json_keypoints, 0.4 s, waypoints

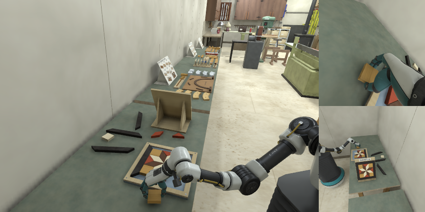R 702 -218 38, 0 0 -100, 97 -23 0, 53, tips 15 12 124, 24 79 125, 6 79 125, -10 41 58, -21 40 53. Base. Camera 812 349 745, -20 -88 -43, -98 21 1
{"arm": {"points": [701.9, -217.4, 158.3, 666.6, -209.2, 38.3, 737.2, -226.1, 38.3], "thumb": [14.9, 11.6, 124.3], "index": [23.6, 79.0, 125.3], "middle": [6.4, 79.4, 125.3], "ring": [-9.5, 41.2, 57.8], "little": [-21.0, 39.8, 52.6]}, "base": [0.0, 0.0, 0.000]}

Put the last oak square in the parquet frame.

{"arm": {"points": [644.0, -245.2, 199.0, 626.7, -239.5, 76.9, 681.0, -259.4, 82.1], "thumb": [15.9, 27.2, 122.4], "index": [22.7, 69.8, 124.3], "middle": [6.3, 72.9, 124.2], "ring": [-10.2, 42.4, 56.1], "little": [-21.2, 41.2, 50.9]}}
